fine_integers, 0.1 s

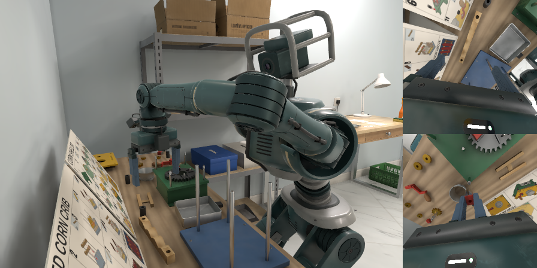R 484 -282 177, 0 -1 -100, 24 97 -1, 18. L 460 129 202, 0 -1 -100, -87 -50 0, 110. Base. Camera 455 783 455, -17 -96 -22, -98 18 -2
48411,-28246,17731,3816,31124,-151,1750,46000,12860,20168,27129,-15741,68,11000,0,0,0

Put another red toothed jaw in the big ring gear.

46072,-24540,17431,1363,31361,-22,0,45985,12874,20147,27132,-15738,72,11000,3,5,3
